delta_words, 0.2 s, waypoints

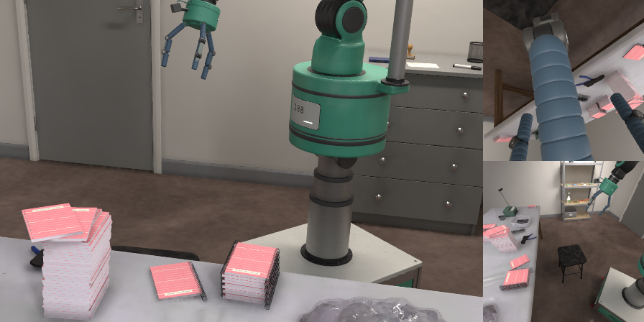R -145 389 1775, -22 90 -38, 96 14 -23, 128. Camera 718, 1 35 94, 100 -3 0

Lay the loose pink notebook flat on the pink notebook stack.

R right 0
